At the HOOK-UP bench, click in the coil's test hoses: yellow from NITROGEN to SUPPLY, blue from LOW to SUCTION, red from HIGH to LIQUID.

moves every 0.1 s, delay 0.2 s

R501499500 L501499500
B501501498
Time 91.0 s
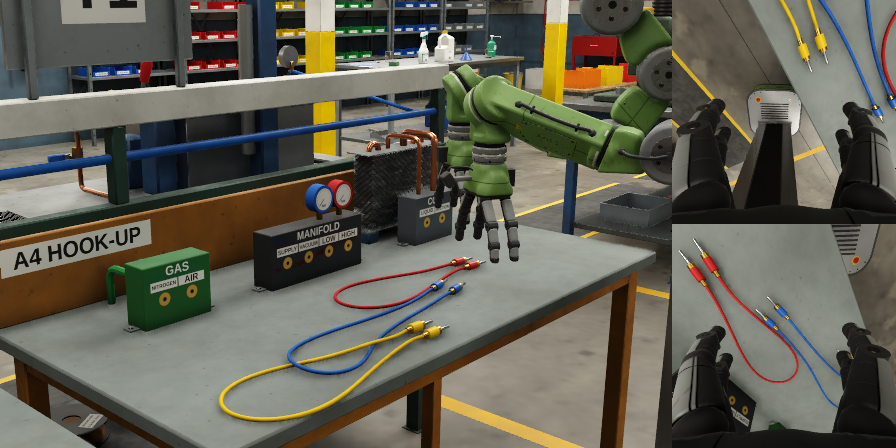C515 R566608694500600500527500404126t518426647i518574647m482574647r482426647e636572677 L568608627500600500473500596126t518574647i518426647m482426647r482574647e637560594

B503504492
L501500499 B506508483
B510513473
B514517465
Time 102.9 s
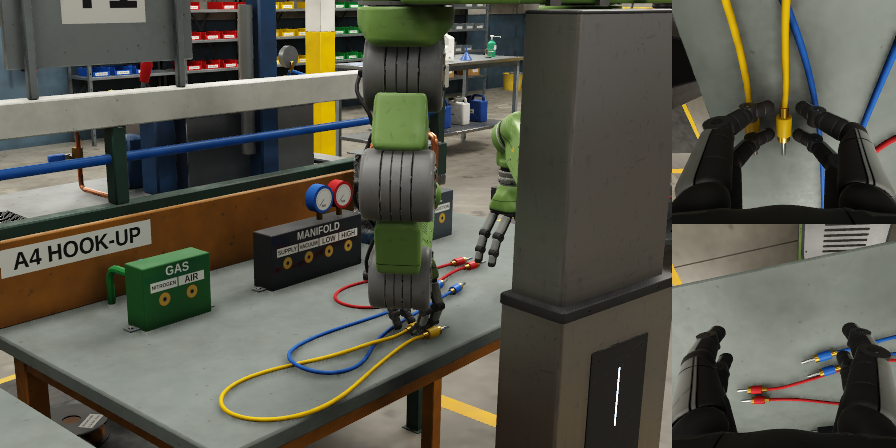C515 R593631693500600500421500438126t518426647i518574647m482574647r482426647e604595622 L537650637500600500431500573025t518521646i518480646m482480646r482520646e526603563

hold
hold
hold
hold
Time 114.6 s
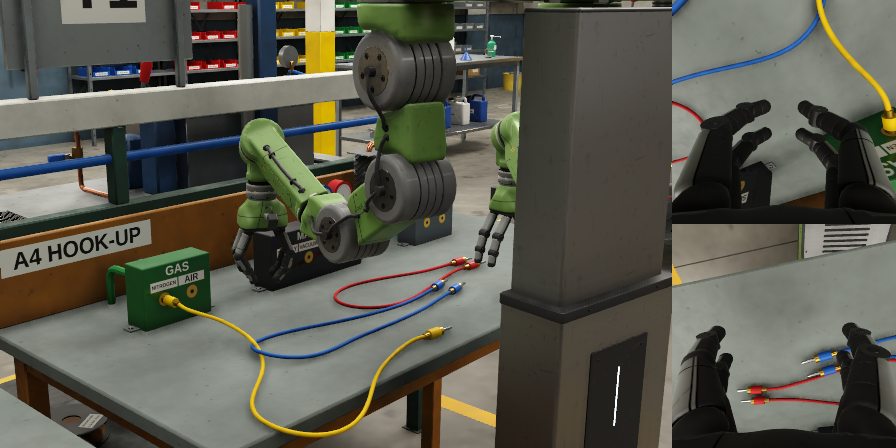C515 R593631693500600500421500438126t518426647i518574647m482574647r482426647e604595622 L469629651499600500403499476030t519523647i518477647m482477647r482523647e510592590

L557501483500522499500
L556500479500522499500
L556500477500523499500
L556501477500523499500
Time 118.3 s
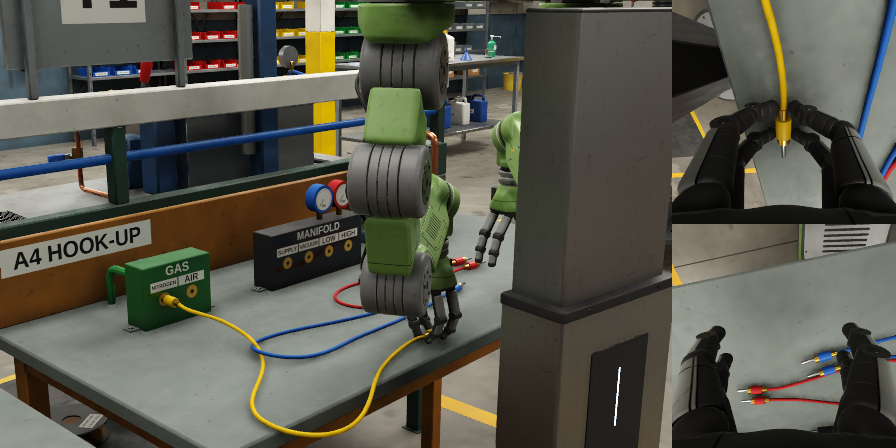C515 R593631693500600500421500438126t518426647i518574647m482574647r482426647e604595622 L545651629500600501436499576009t519511647i518486646m482483647r482516647e524603556

Lt500472482i500540473m500542473r500459474
Lt500463472i500550457m500551458r500449458
Li500549458m500550459r500450459
Li500548459m500550460r500451460
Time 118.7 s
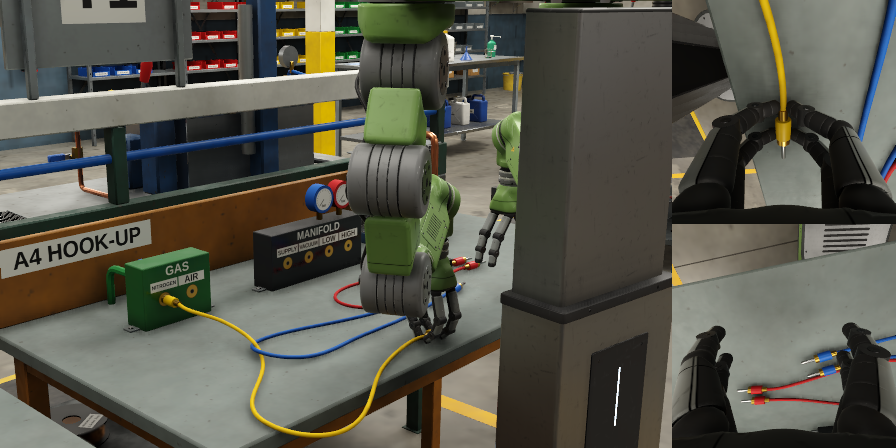C515 R593631693500600500421500438126t518426647i518574647m482574647r482426647e604595622 L545651629500600501436500576004t519508646i518489646m482485646r482514646e524603556

Lt500465474
hold
L499499500500499500500
L497489502500494500500
L494476507500487500500t500467477i500547463m500548464r500453464
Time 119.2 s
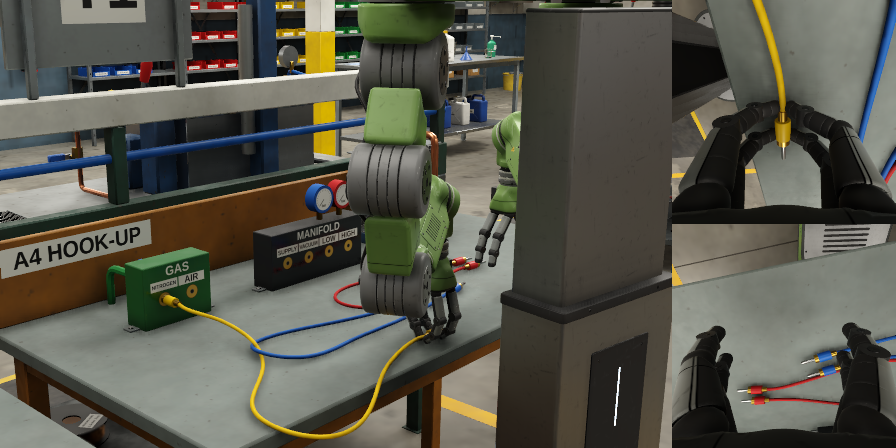C515 R593631693500600500421500438126t518426647i518574647m482574647r482426647e604595622 L545651629500600501436500576003t519507645i518489645m482486645r482513645e524603556

L485466518500478500500t500472482i500541471m500542472r500459472
L475464529500470500500t500473483i500540473m500541474r500460474
L466475540500467500500t500469479i500544467m500545468r500456468
L461488546500467500500t500466476i500547462m500549463r500452463
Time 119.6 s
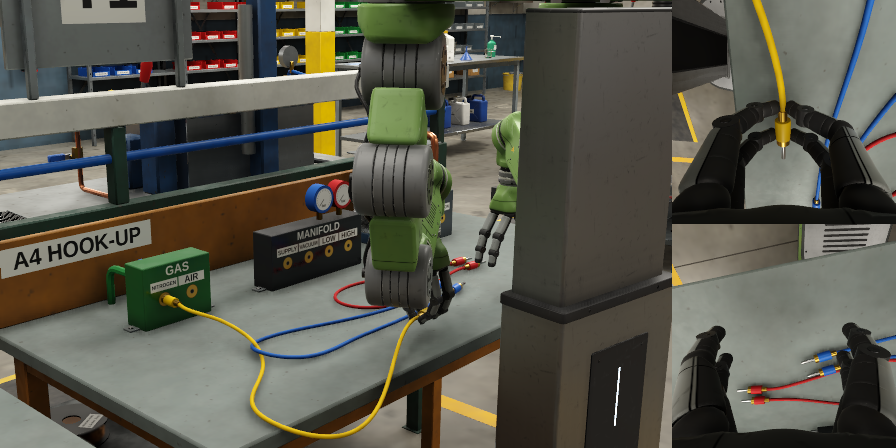C515 R593631693500600500421500438126t518426647i518574647m482574647r482426647e604595622 L540641634500600501419500559003t519508645i518489645m482485645r482513645e525601560

L458495548500466501500t500465474i500548459m500550460r500451460
L458497548500466501500
L458497548500466501500
L458496548500466500500
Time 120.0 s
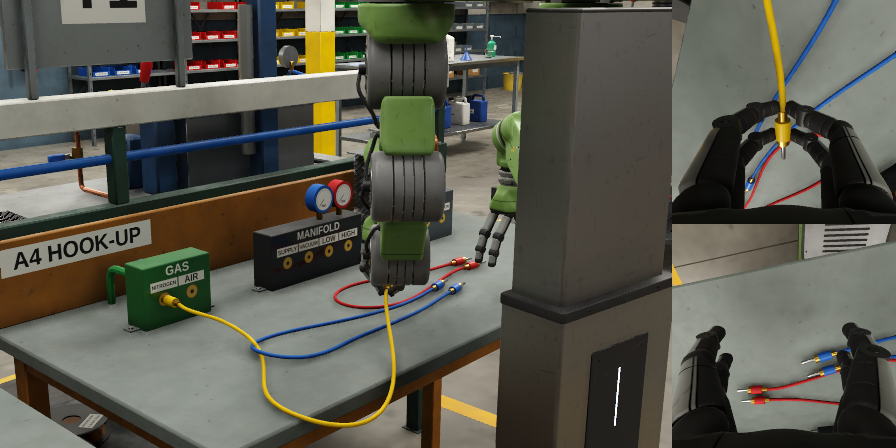C515 R593631693500600500421500438126t518426647i518574647m482574647r482426647e604595622 L524636654500600500401500514003t519507645i518489645m482486645r482513645e526599578

Re500501500 L458496548501466501500e483482547
L459497547501467501500
L461500545501468501500
L464504541501471501500
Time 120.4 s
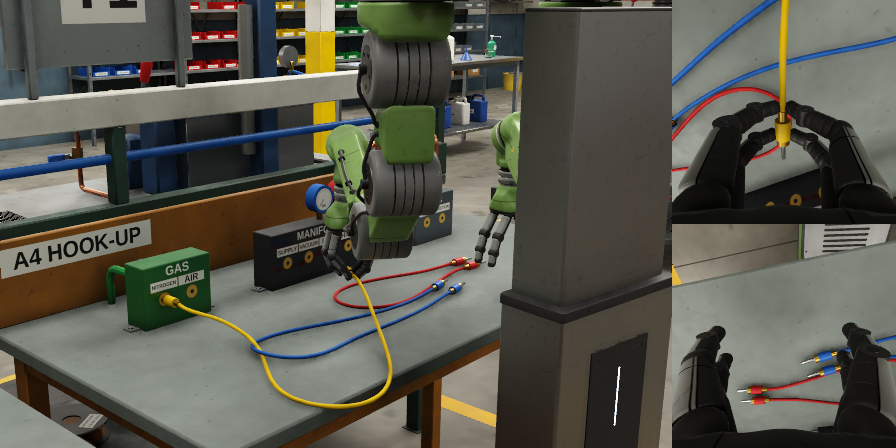C515 R593631693500600500421500438126t518426647i518574647m482574647r482426647e604595622 L508635672501600499404500471003t519507645i518489645m482486645r482513645e520594599

L472507530502477501500
L481509520502483500500
L491506509501491500500
L498502502
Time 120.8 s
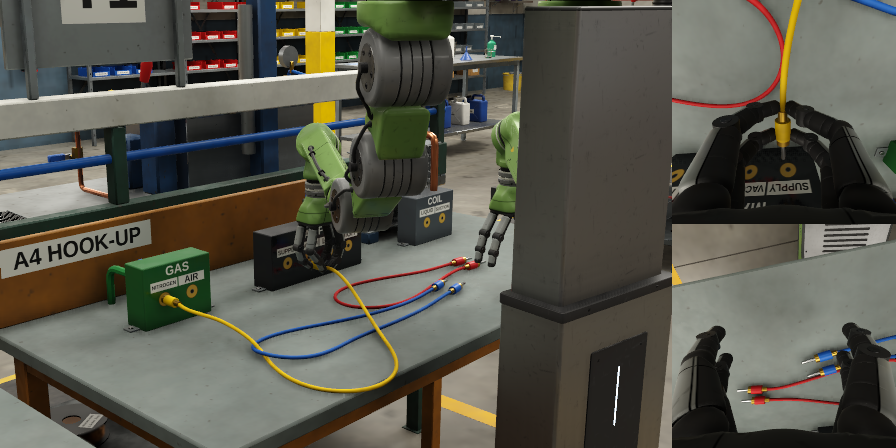C515 R593631694500600500421500438126t518426647i518574647m482574647r482426647e604595622 L493636689500600499424499435003t519507645i518489645m482486645r482513645e512587616

Lt500467477i500547463m500548464r500453464
Lt500472482i500541471m500542472r500459472
Lt500474484i500538475m500539476r500462476
L499500500501500500500
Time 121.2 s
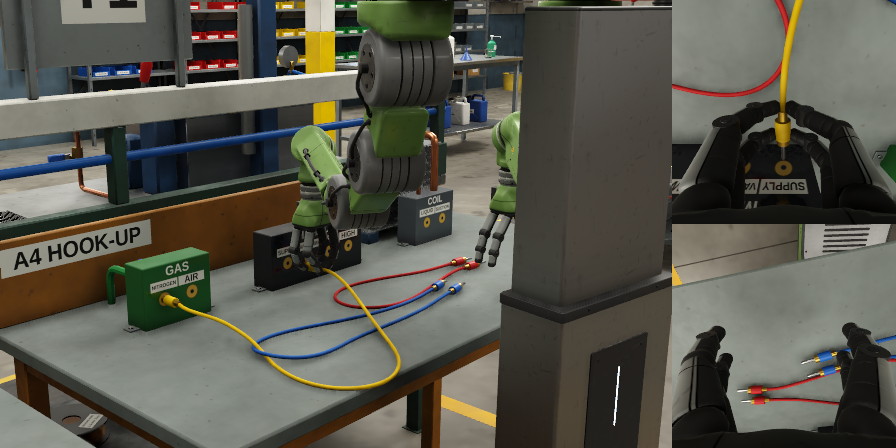C515 R593631693500600500421500438126t518426647i518574647m482574647r482426647e604595622 L491638691500600499430500429003t519508645i518489645m482486645r482513645e511586618

L495502504
L490503508
L489503509
L490501508t500471481i500542470m500543471r500458471
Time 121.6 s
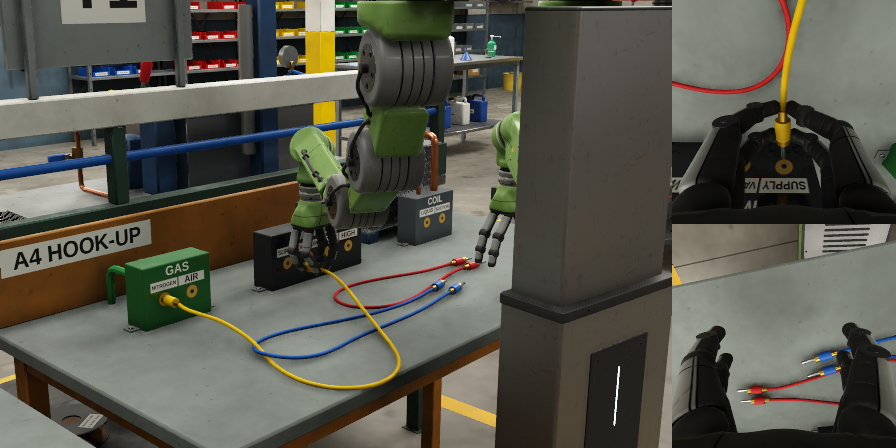C515 R593631693500600500421500438126t518426647i518574647m482574647r482426647e604595622 L489639692500600500430500429003t519508645i518489645m482485646r482513645e511586618

L491500507i500541471
L493499506t500474484i500538475m500539476r500462476
L496499503
Lt500471481i500542470m500543471r500458471
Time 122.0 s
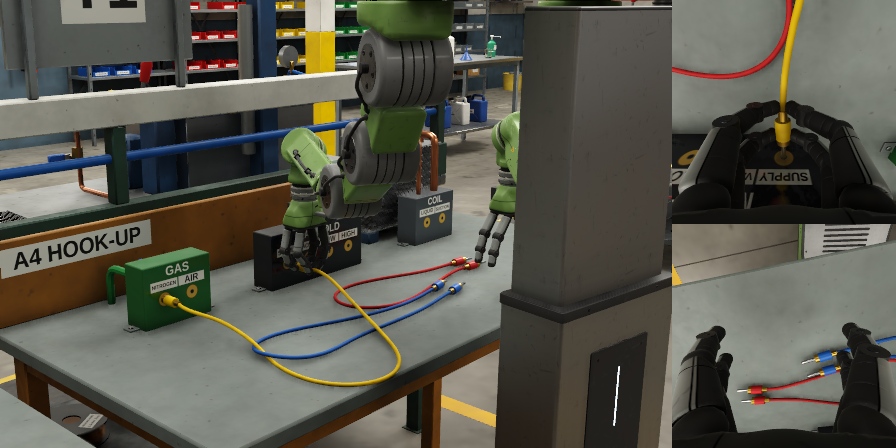C515 R593631693500600500421500438126t518426647i518574647m482574647r482426647e604595622 L485639696501600500430500429003t519508645i518489645m482486645r482513645e508582622

L500499499t500468477i500545465m500547465r500454465
Lt500465474i500548459m500550460r500451460
Lt500467476i500546463m500548464r500453464
L497499502t500472482i500540472m500542473r500459473
L494499505t500474484i500538475m500539476r500462476
L491498507t500473482i500540472m500541473r500460473
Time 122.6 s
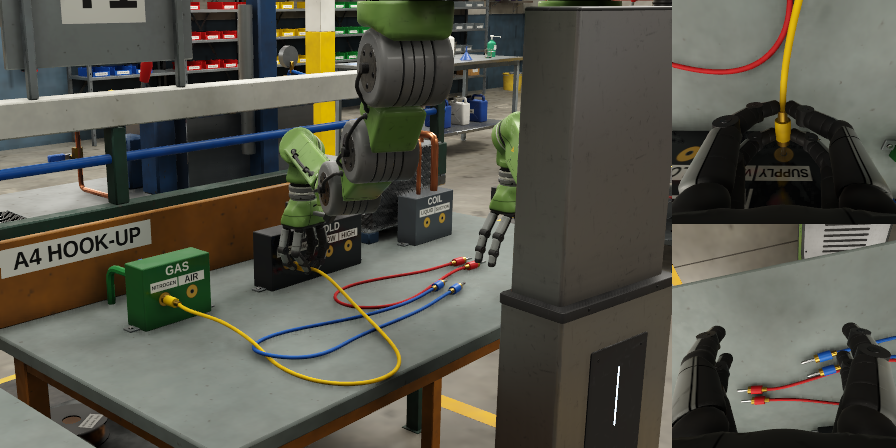C515 R593631693500600500421500438126t518426647i518574647m482574647r482426647e604595622 L484639697500600500430500429003t519507645i518489645m482486645r482513645e507581623

L489498508t500469479i500544467m500545468r500456468
L490499508t500466476i500547462m500548463r500452463
L489498509t500465474i500548459m500550460r500451460
L488497510
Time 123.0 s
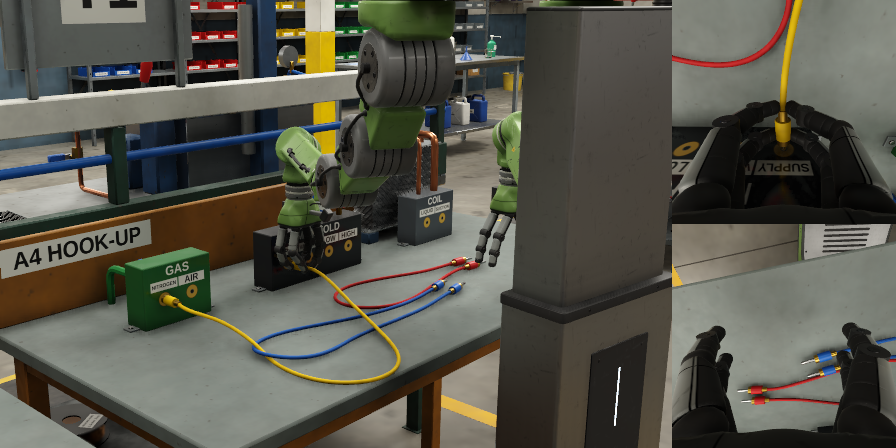C515 R593631693500600500421500438126t518426647i518574647m482574647r482426647e604595622 L482640699501600499430500429003t519508645i518489645m482486645r482513645e506578626

L490498509
hold
hold
hold
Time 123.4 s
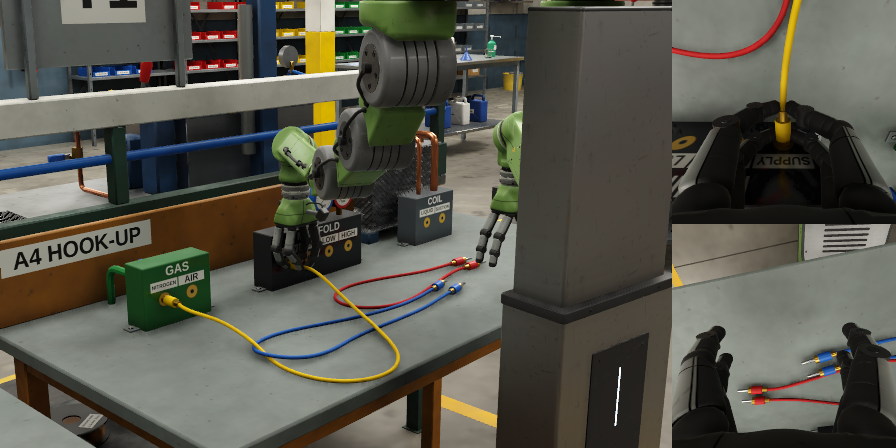C515 R593631693500600500421500438126t518426647i518574647m482574647r482426647e604595622 L480640701501600499430500429003t519508645i518489645m482486645r482513645e504575628

L497498503
L499498500
L501498499
L502498498
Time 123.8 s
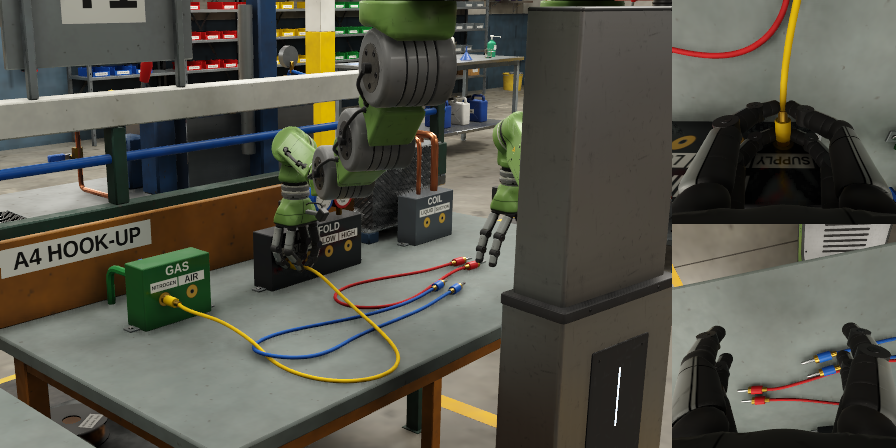C515 R593631693500600500421500438126t518426647i518574647m482574647r482426647e604595622 L480640700501600500430500429003t519508645i518489645m482486645r482513645e504575628

L502498498
L502498498
hold
hold
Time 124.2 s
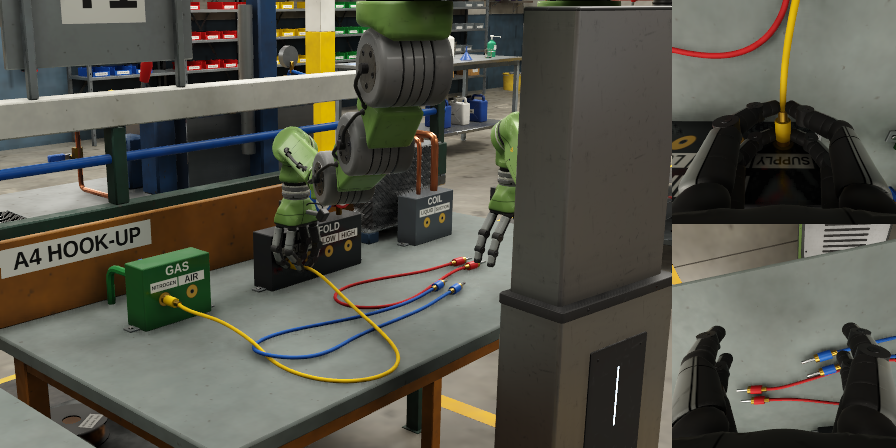C515 R593631694500600500421500438126t518426647i518574647m482574647r482426647e604595622 L480640700500600500430500429003t519508645i518489645m482486645r482513645e505577627

L501498499i500548460m500549461r500452461
L500498499t500475484i500538474m500540474r500461474
L500498500t500496496i500513493m500515493r500486493
Lt500513501i500491501m500495501r500507501
Lt500515501i500488501m500491501r500509501
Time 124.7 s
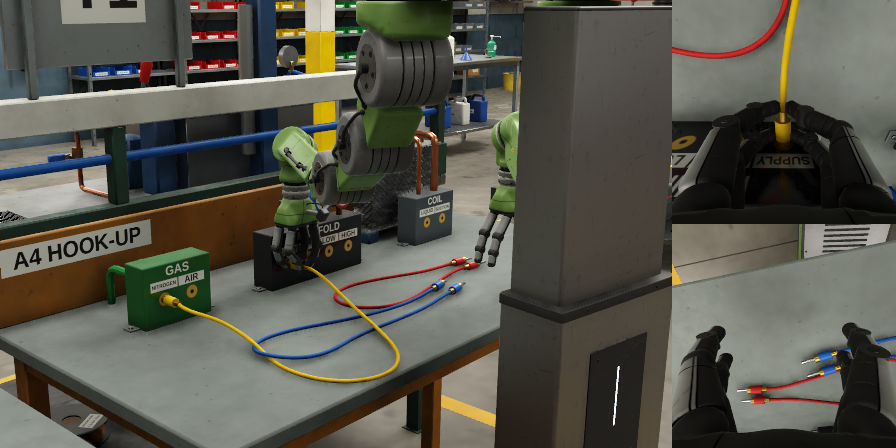C515 R593631693500600500421500438126t518426647i518574647m482574647r482426647e604595622 L480639700500600500430500429003t519508645i518489645m482486645r482513645e505577627

Lt500515502i500486502m500490501r500509501
Lt500506501i500492501m500493501r500506501
Lt500500501i500498500m500498500r500502500
Lt500498500m500501500r500499500
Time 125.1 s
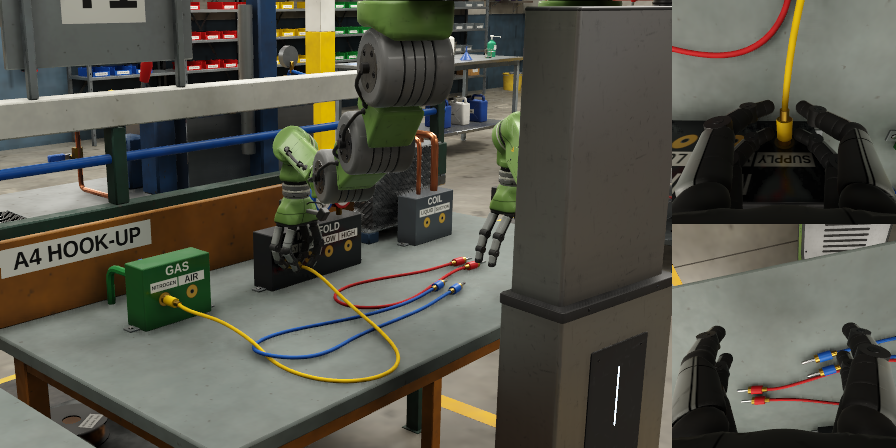C515 R593631693500600500421500438126t518426647i518574647m482574647r482426647e604595622 L481639701500600500430500429027t519523646i518479646m482479646r482521646e505576627

Li500501500
L500499498
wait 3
L505491493
L512482486500501500500
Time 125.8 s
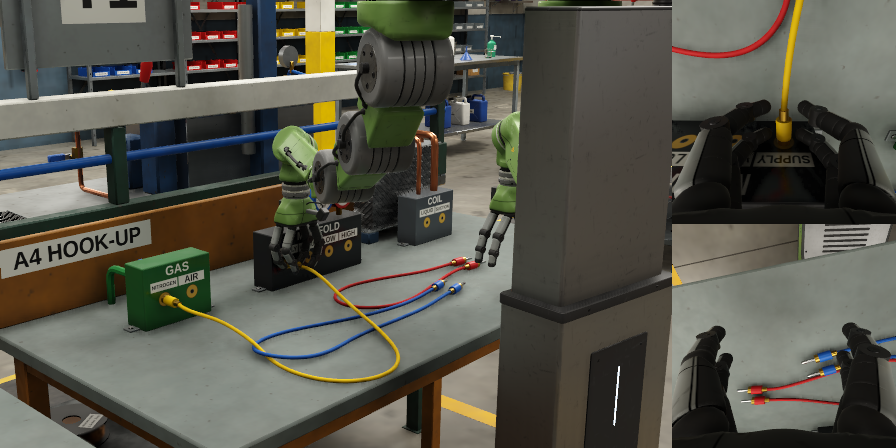C515 R593631693500600500421500438126t518426647i518574647m482574647r482426647e604595622 L480639701500600500430500429029t519523647i518477646m482478647r482523647e505577627

L521476475500503500500
L528475465500507500500
L532484456499516499500
L533494452499524499500
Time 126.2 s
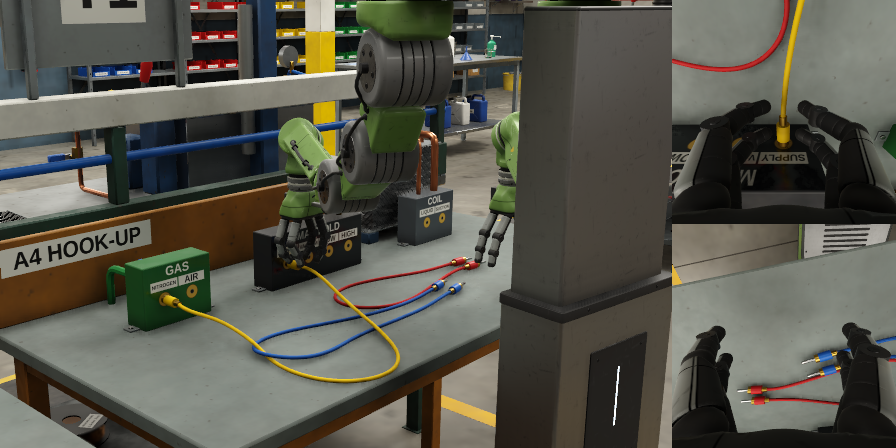C515 R593631693500600500421500438126t518426647i518574647m482574647r482426647e604595622 L485633696500600501428500430029t519523647i518477646m482478647r482522647e508581622

L533502449499528500500
L532504449499529500500
L532505448499529500500
L532505449499529500500
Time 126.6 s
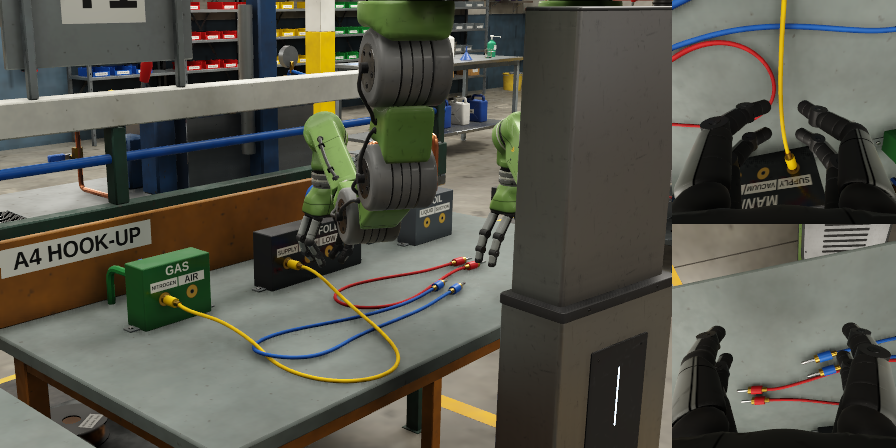C515 R593631693500600500421500438126t518426647i518574647m482574647r482426647e604595622 L498629677500600501411501454029t519523647i518477646m482478647r482522647e516590605

L532506448498529499500
L532506448498529499500
L531505450499528500500
L529505453499526500500
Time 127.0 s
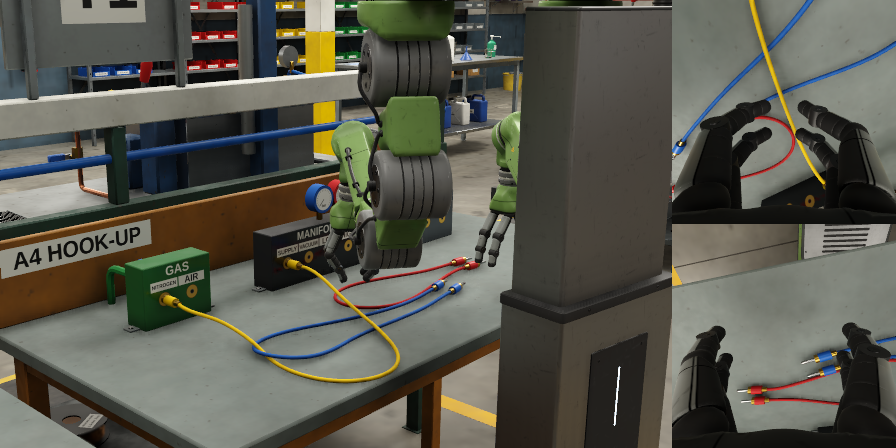C515 R593631693500600500421500438126t518426647i518574647m482574647r482426647e604595622 L512631656500600501400500494029t519523647i518477646m482478647r482522647e523594583

L523504463499520500500
L516503475499514499500
L508502487499508499500
hold
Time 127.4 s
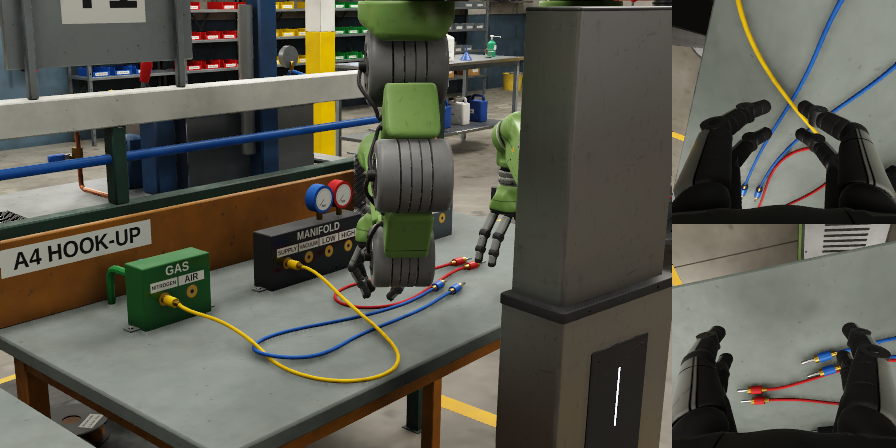C515 R593631693500600500421500438126t518426647i518574647m482574647r482426647e604595622 L522633638500600500404500527029t519523647i518477646m482478647r482522647e526595564

hold
hold
hold
hold
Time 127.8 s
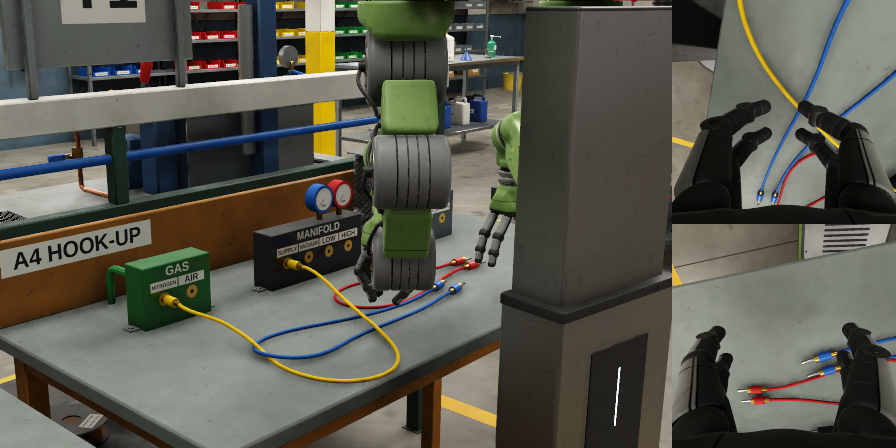C515 R593631693500600500421500438126t518426647i518574647m482574647r482426647e604595622 L525634634500600500407500536029t519523647i518477646m482478647r482522647e526595561

L501500499
hold
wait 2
B501497499
B505489496
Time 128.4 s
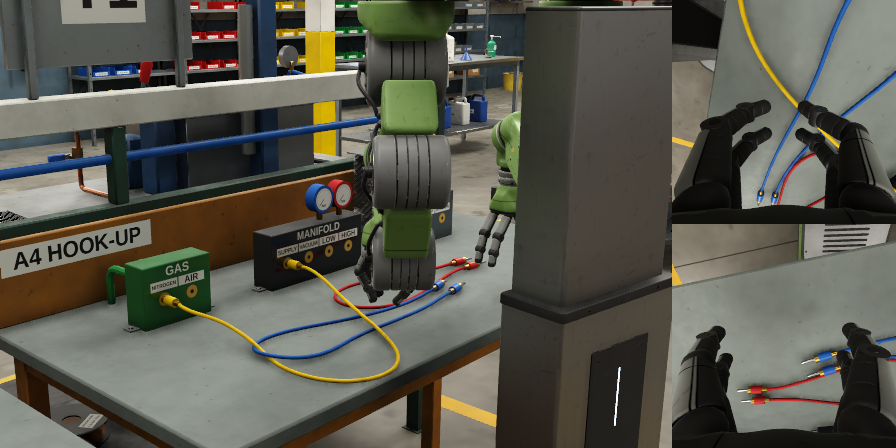C515 R593631693500600500421500438126t518426647i518574647m482574647r482426647e604595622 L525634634500600500407500536029t519523647i518477646m482478647r482522647e526595561

B511477491
L502500503 B517465487
B522455483
B526447480
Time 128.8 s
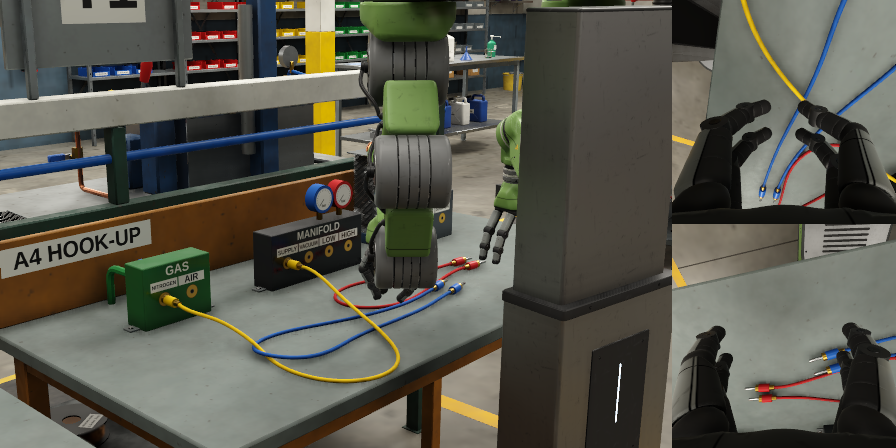C515 R597630697500600501420501439126t518426647i518574647m482574647r482426647e607595626 L529633639501600500407501538029t519523647i518477646m482478647r482522647e528595566

B528443478
B528441477
B527443478
B525446479
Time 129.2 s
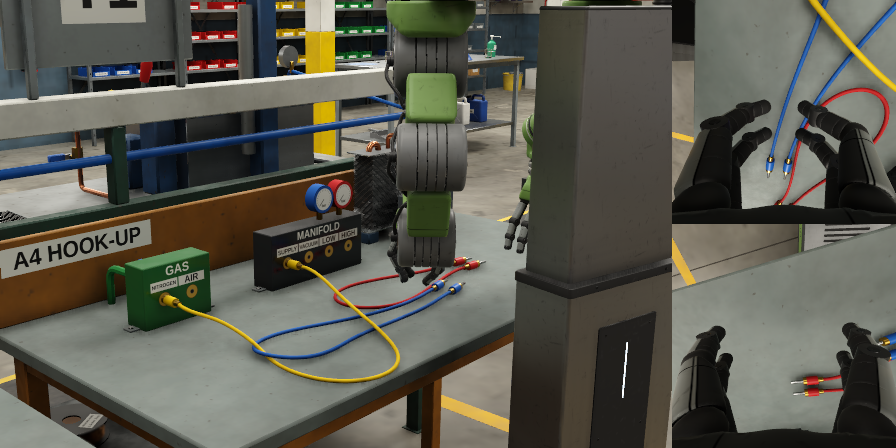C515 R616631720500600500417500444126t518426647i518574647m482574647r482426647e620595645 L544634667500600499410501543029t519523647i518477646m482478647r482522647e538595590

B522453482
B518462485
B514472489
B508484494
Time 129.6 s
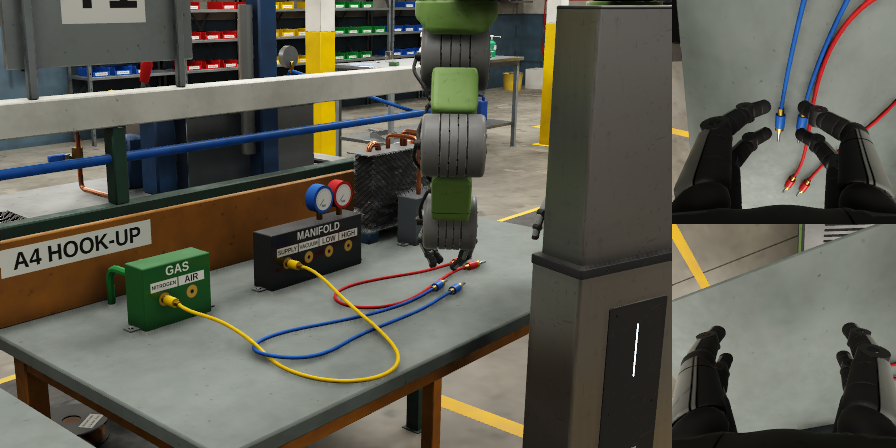C515 R636631739500600500414500449126t518426647i518574647m482574647r482426647e635595665 L561634690500600499412500548029t519523647i518477646m482478647r482522647e550595615

hold
hold
hold
hold
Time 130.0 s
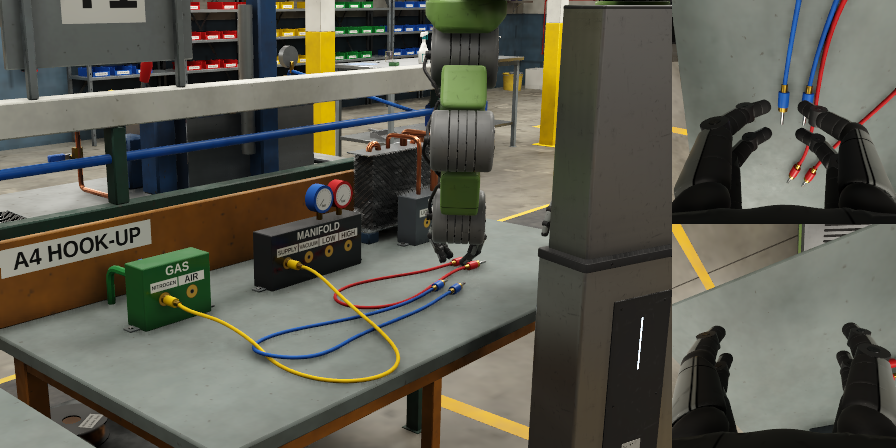C515 R641631744500600500413500451126t518426647i518574647m482574647r482426647e641595671 L565634696500600499413500550029t519523647i518477646m482478647r482522647e555595623

hold
hold
hold
hold
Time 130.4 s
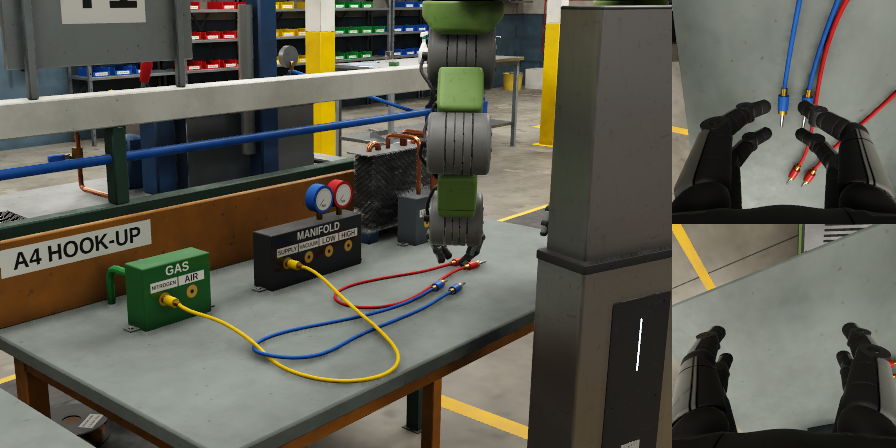C515 R640631743500600500413500450126t518426647i518574647m482574647r482426647e641595671 L564634695500600500413500550029t519523647i518477646m482478647r482522647e555595623

hold
L498512495500501500500e499502494
L497525493500503500500e498506488
L498534493501503500500
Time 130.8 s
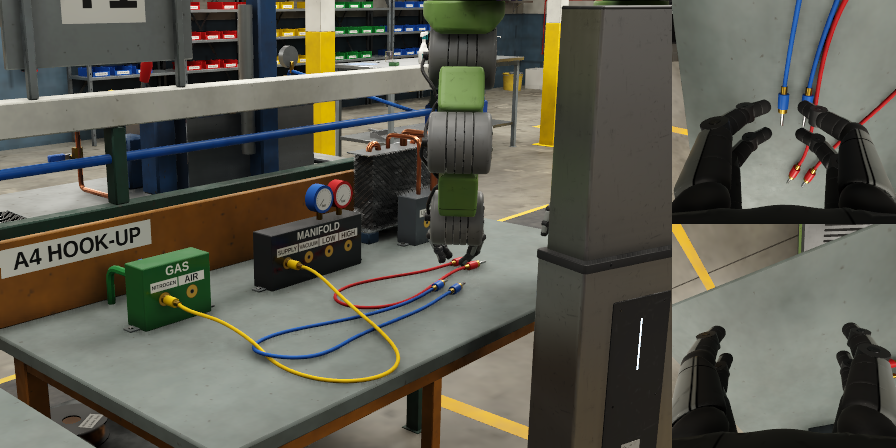C515 R640631744500600500413500451126t518426647i518574647m482574647r482426647e641595672 L565634695500600500413500550029t519523647i518477646m482478647r482522647e555595623

L498534494501503500500
L499527497
L499518498
L500508499
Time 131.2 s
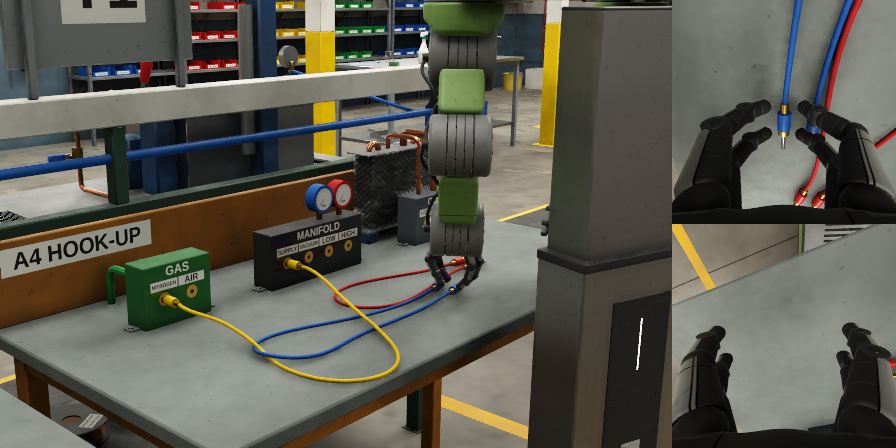C515 R640631744500600500413500450126t518426647i518574647m482574647r482426647e641595672 L564648693500600500416500554029t519523647i518477646m482478647r482522647e554599618

hold
hold
Lt500497500i500502500m500502500r500498500
L500501499t500495500i500504500m500505500r500496500
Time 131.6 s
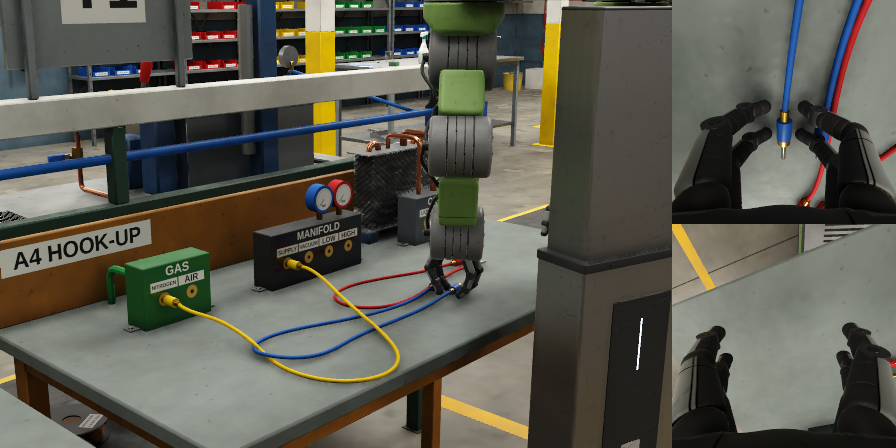C515 R640631744500600500413500450126t518426647i518574647m482574647r482426647e641595672 L564651693500600500416500554029t519523647i518478646m482478646r482522646e554600617

L500502499
Lt500495500i500504500m500505500r500496500
Lt500495500i500504500m500505500r500496500
Lt500495500i500504500r500496500
